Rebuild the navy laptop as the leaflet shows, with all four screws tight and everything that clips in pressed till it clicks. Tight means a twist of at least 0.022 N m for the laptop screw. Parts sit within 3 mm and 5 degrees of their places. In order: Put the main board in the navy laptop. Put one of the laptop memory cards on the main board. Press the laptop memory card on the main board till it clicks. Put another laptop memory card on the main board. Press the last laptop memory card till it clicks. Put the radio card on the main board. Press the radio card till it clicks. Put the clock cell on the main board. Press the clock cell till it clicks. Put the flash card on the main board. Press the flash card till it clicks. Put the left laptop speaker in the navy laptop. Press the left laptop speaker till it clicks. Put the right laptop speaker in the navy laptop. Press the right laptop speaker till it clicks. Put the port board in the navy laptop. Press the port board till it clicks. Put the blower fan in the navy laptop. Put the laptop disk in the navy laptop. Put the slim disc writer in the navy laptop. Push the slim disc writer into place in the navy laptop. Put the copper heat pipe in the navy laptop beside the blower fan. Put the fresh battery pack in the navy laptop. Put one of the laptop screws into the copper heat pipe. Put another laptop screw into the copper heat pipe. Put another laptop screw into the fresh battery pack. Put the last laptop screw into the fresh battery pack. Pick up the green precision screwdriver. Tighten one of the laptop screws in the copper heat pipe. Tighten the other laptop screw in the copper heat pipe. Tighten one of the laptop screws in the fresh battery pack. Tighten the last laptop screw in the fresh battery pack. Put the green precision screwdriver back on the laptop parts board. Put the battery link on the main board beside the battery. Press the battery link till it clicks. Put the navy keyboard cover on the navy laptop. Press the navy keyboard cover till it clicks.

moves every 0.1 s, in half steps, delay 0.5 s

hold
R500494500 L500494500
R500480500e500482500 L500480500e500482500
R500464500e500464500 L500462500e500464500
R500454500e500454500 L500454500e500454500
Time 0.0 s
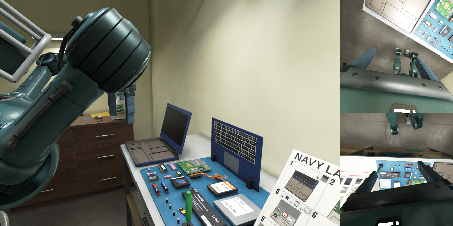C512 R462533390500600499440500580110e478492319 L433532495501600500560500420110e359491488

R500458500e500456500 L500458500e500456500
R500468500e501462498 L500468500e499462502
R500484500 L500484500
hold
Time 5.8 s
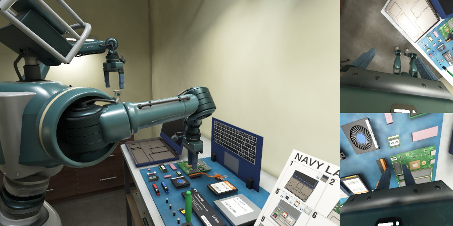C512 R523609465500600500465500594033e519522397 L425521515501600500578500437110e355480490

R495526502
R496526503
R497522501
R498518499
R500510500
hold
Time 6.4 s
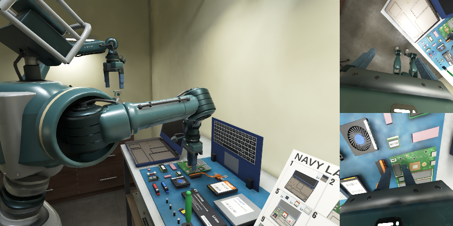C512 R522612465500600500465500594033e518524397 L425521515501600500578500437110e355480490

hold
R500500500500500500478
hold
hold
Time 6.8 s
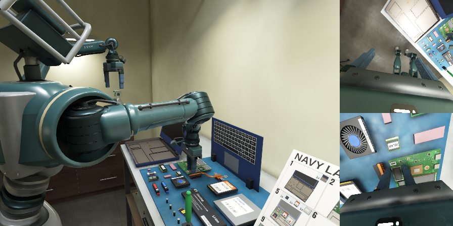C512 R522616465500600500465500594033e518526398 L425521515501600500578500437110e355480490

hold
hold
hold
R500484500
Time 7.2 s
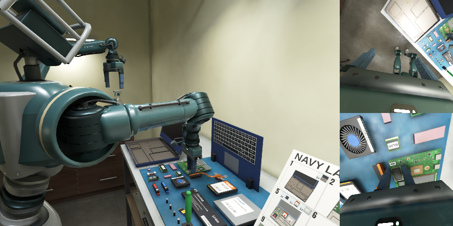C512 R522616465500600500465500594025e518526398 L425521515501600500578500437110e355480490

R500466500
R497446501
R491442495
R472456484e505458482
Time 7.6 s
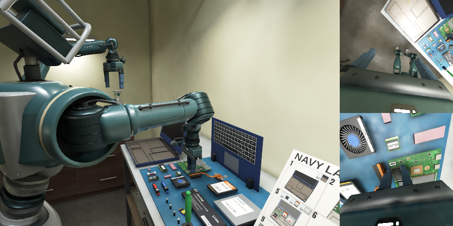C512 R522616465500600500465500594025e518526398 L425521515501600500578500437110e355480490

R448478471
R423492458
R415498451500498500500e512490472
R429500459e511496474
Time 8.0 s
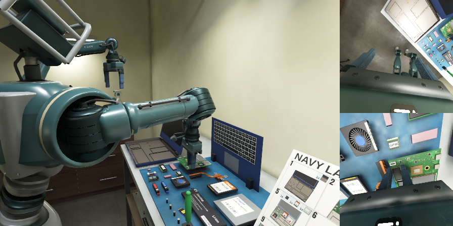C512 R521607465500600500465500594025e519521396 L425521515501600500578500437110e355480490

R453500473
R479500489
R493500496
R500500500
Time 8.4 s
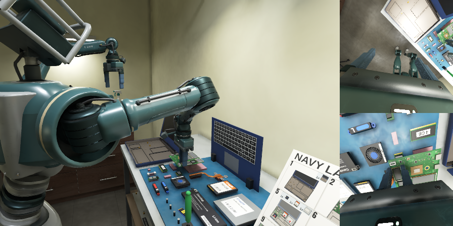C512 R507604457500600500464500593025e520514391 L425521515501600500578500437110e355480490

hold
hold
B501502500
B502505500
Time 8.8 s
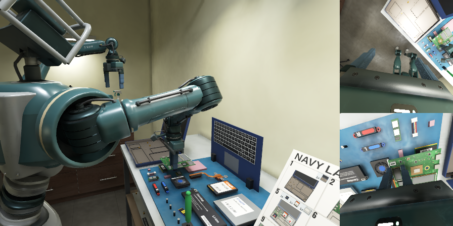C512 R501604453500600500464500593025e521514390 L425521515501600500578500437110e355480490

B505509500
B507513499
B510517499
B511520499
B513524500
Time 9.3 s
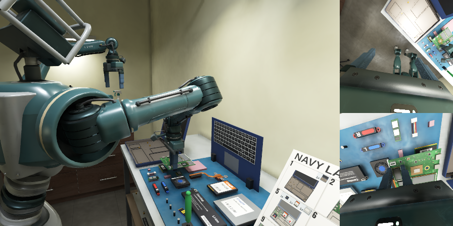C512 R501604454500600500464500593025e521514390 L425520516501600501578500437110e355480491

B514527500
B516529500
B518531499
B519534499
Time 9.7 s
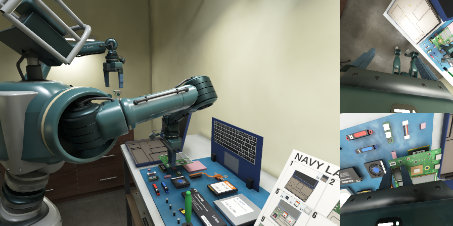C512 R498604461500600500464500593025e518514397 L422521523501600501578500437110e352480498

B520536499
B521538499
B521539499
B522539499
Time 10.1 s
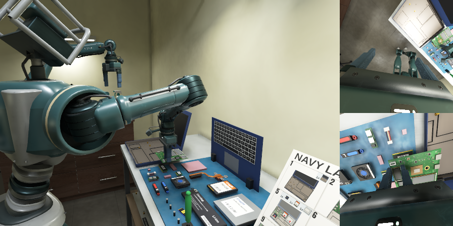C512 R493604473500600500464500593025e513514410 L417521536501600501577500437110e347480511

B522540499
B523540499
B522540499
B522539499
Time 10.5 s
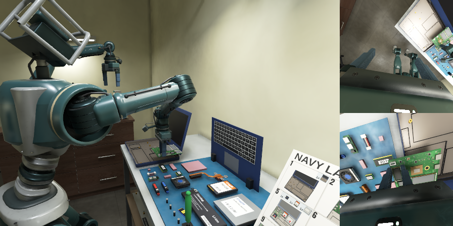C512 R486604490500600500465500594025e506514426 L411521552501600500577500437110e341480527

B521539499
B521537499
B520536499
B518533499
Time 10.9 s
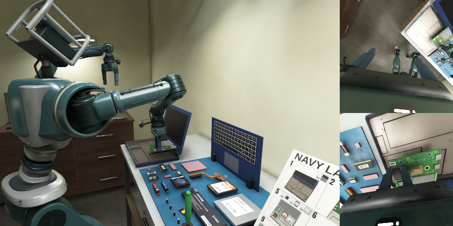C512 R480604507500600500465500594025e499514443 L404521570501600500577500436110e334480545

B517531499
B516528500
B514526500
B512523500
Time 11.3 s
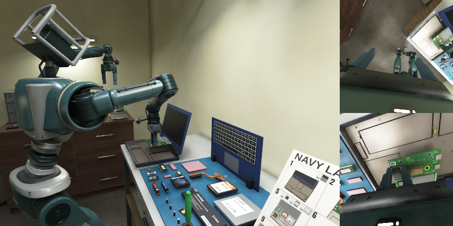C512 R473604524500600500465500594025e492514460 L398521587501600500577500436110e328480562

B511519499
B509515499
B507512500
B504509500
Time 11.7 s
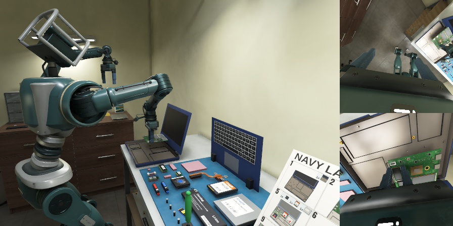C512 R468604537500600500465500594025e487514473 L393521600501600500577500436110e323480575

B502505500
hold
hold
hold
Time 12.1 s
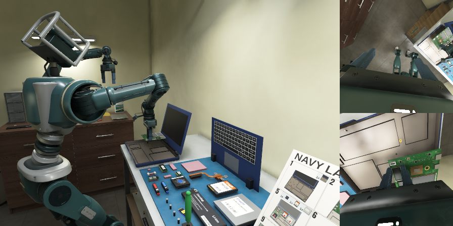C512 R465604544500600500465500594025e484514480 L390521607501600500577500436110e320481583

hold
hold
R500516504500498500500
R501532507
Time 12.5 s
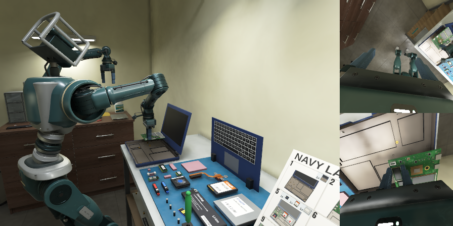C512 R465604545500600500465500594025e484514481 L390521608501600500577500436110e319481584

R499542506500498500500
R500538504
R499524502
hold
hold
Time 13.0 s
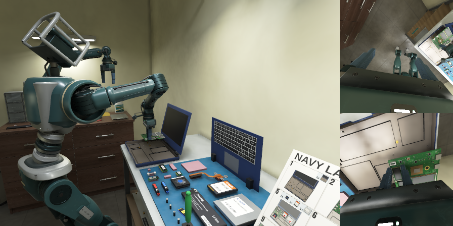C512 R465606545500600500465500594025e483516482 L390521608501600500577500436110e319480584

hold
hold
hold
hold
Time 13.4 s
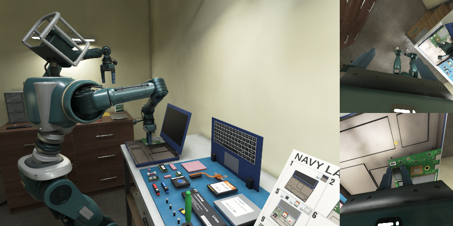C512 R465612546500600500464500593025e483519484 L389521608501600500577500436110e319480584

R496502500
R492504498500498500500
R492510498
R496516498
R500518500
R500518500
R500516500
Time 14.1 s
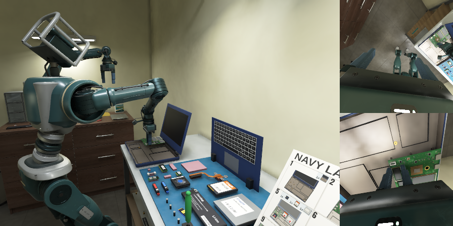C512 R464613546500600500464500593025e483519484 L390521608501600500577500436110e319480584

R500512500
R500508500
hold
hold
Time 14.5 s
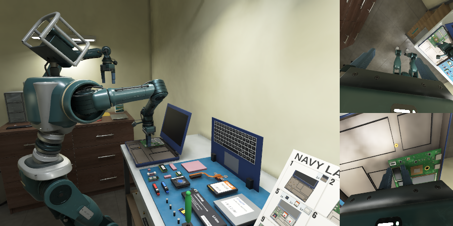C512 R463616546500600500463500593025e483521485 L390521608501600500577500436110e319480584

hold
hold
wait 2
R500502500502500501511
hold
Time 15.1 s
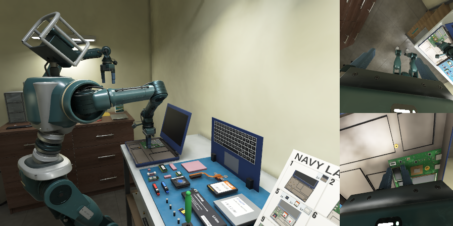C512 R463618546500600500463500593025e483522486 L390521608501600500577500436110e319480584

R500500500
hold
hold
hold
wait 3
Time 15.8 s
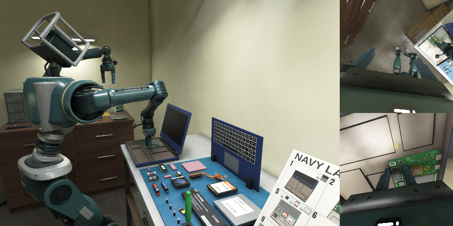C512 R463618546499600500463499593036e483523485 L390521608501600500577500436110e319480584

hold
R502484501
R505468503
R524460510
R546464515500500500540
R559470508
R557478489e509486473
R551486450
R546494411e530498412
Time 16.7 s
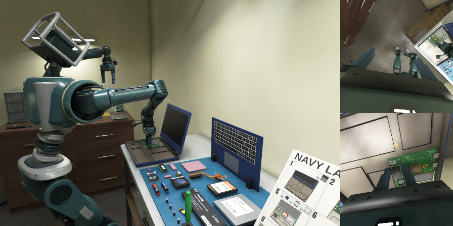C512 R464614546499600500463499593036e483520484 L390521608501600500577500436110e319480584

R544500385498502499500e533510380
R541502377e525518369
R542500375e513520365
R542500375e501522363
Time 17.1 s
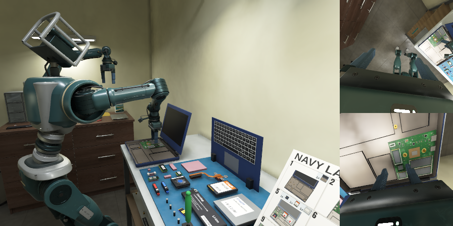C512 R476608546499600501463499593059e486518477 L390521608501600500577500436110e319481584

R544500376498502499500e488530361
R542502375e476528368
R542502375e464522373
R537500382e456520385
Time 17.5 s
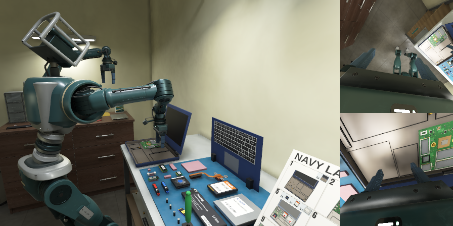C512 R484608522499600500464500593076e491521451 L390521608501600500577500436110e319481584

R517500403
R491502430498502499500
R461502453
R445504467
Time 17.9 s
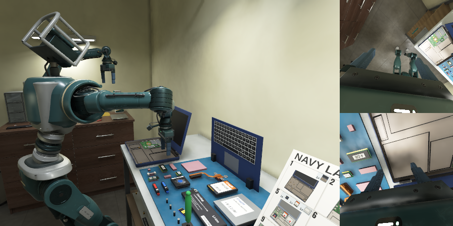C512 R493608496500600500464500593076e486526423 L390521608501600500577500436110e319481584

R458512481500500500500
R482520491
R496516498
hold
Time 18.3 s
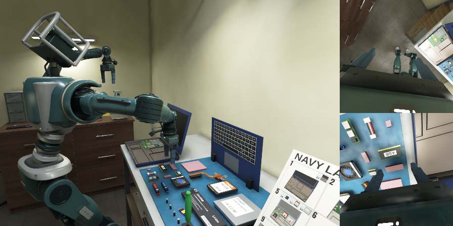C512 R494608478500600500465500594076e478530407 L390521608501600500577500436110e319480584

hold
hold
hold
hold
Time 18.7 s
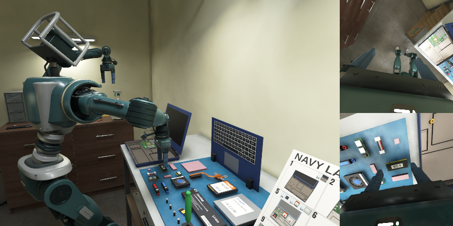C512 R487610474500600500465500594076e476531404 L390521608501600500577500436110e319480584

hold
R496510500
R493522501
R495526502497500501500
R499522502
hold
R500504500
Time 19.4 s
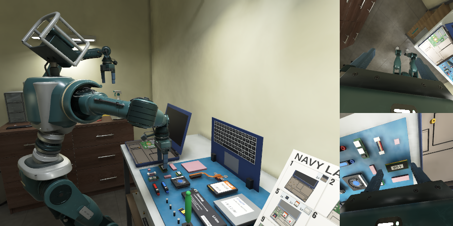C512 R487611474500600500465500594076e476531404 L390521608501600500577500436110e319480584

hold
R500500500500500500472
hold
hold
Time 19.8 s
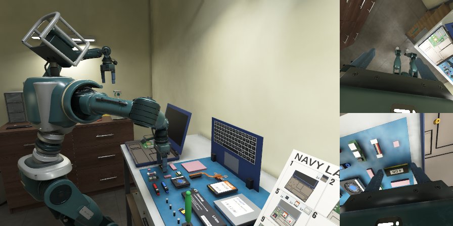C512 R486616475500600499465501594076e478531407 L390521608501600500577500436110e319480584

hold
hold
hold
hold
hold
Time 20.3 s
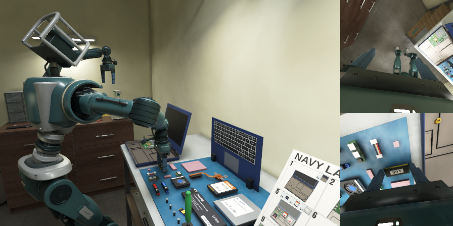C512 R486616475500600499465501594063e478531407 L390521608501600500577500436110e319480584

R500486500
R499472506
R498472526
R494480551
R491488588500498500500
R488494615
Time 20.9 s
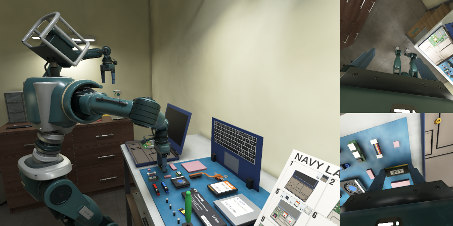C512 R486615474500600499465501594062e477531406 L390521608501600500577500436110e319480584

R484496627502498501500
R483496629
R483498629
R485500629e512496630
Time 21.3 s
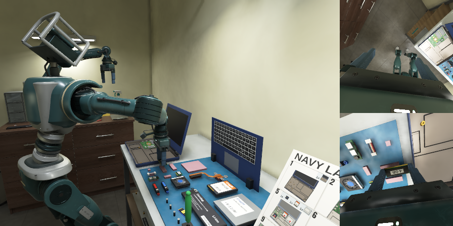C512 R485610485500600499465501594062e483529415 L390521608501600500577500436110e319480584

R485500629e500498626
R483498629e488498627
R483498629503498499500
R485498629
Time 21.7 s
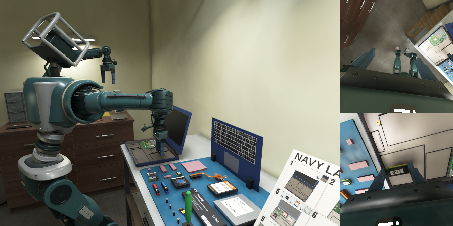C512 R482610511499600499464501593062e491527443 L390521608501600501577500436110e319480584

R484500627
R486500623
R487502604
R491504579
